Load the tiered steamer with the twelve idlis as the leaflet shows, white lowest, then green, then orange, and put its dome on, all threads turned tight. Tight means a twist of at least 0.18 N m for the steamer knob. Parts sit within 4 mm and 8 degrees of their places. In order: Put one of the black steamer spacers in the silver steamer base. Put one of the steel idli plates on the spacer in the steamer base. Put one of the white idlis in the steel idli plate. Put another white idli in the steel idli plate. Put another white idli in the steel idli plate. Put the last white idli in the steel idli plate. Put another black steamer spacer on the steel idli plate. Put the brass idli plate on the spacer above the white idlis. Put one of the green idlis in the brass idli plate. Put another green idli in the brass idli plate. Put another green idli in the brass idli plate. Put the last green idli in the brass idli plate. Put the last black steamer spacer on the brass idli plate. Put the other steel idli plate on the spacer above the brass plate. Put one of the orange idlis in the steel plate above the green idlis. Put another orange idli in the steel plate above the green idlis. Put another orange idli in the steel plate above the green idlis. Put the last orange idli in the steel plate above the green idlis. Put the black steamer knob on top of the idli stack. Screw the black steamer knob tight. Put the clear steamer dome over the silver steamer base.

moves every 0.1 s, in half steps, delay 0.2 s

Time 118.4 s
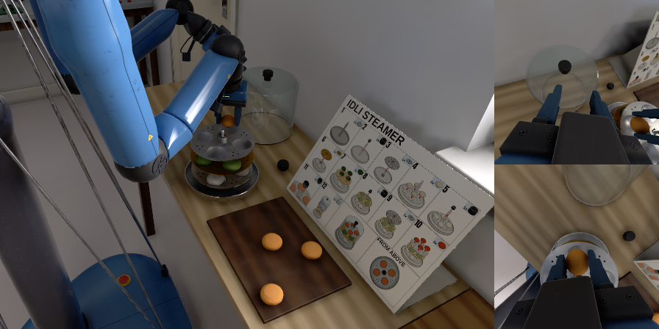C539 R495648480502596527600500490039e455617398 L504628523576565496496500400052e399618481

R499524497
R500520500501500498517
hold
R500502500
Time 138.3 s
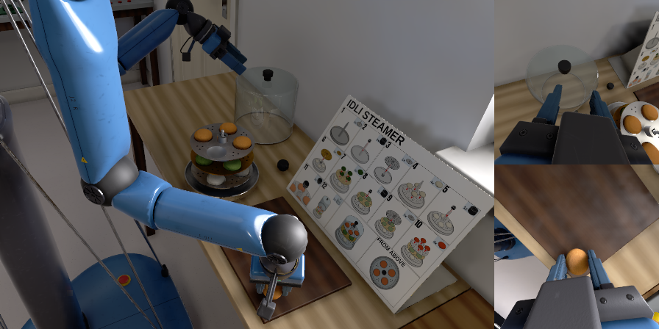C539 R520674372503596527600500490039e443618385 L504628523576565496496500400052e399618481

R486448591
R486450593
R484452592
R478456594
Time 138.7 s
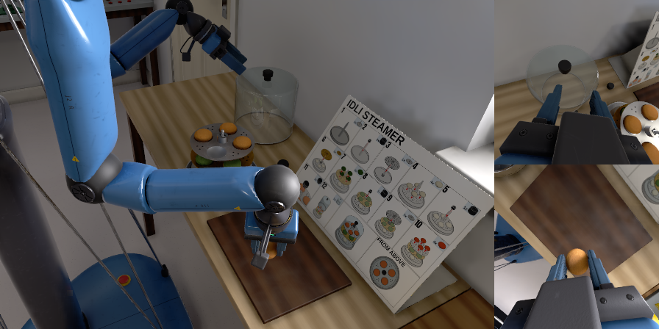C539 R517662390503596526600499490039e436618384 L504628523576565496496500400052e399618481

R473460596
R469466596
R465472599
R461478597
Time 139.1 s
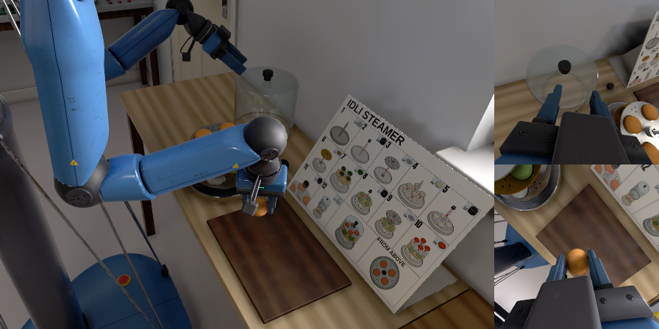C539 R511652410503596526600499490039e434617380 L504628523576565497496500400052e399618481

R455484596
R452490594
R450496593
R449498591
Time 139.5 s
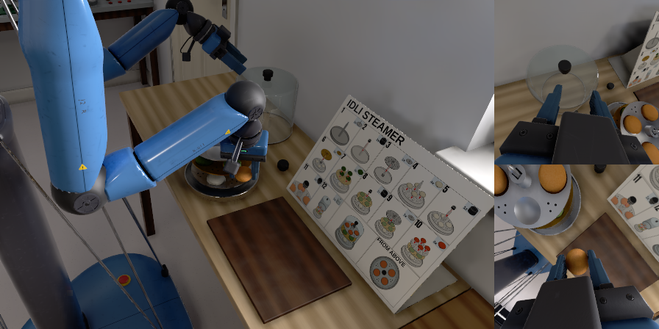C539 R502648431503596526600499490039e436617376 L504628523576565496496500400052e399618481

R449498586
R459500569
R472500549
R486500524
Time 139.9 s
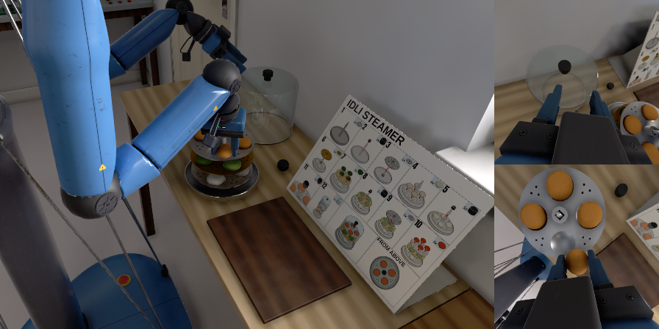C539 R492648448503596526600499490039e440618376 L504628523576565497496500400052e399618481

hold
R499500502
R500500500502500501500
hold
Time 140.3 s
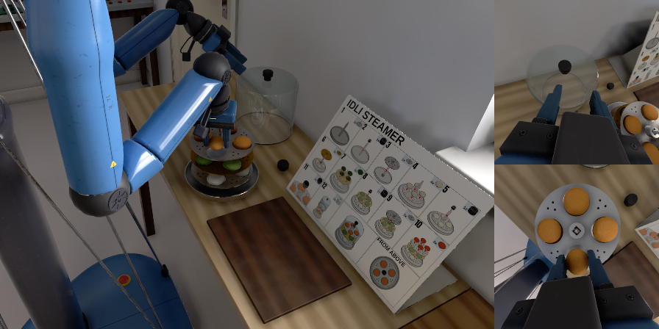C539 R488648454503596527600500490039e442618377 L504628523576565496496500400052e399618481

R500502500
R500510500
R498520499
R498522499
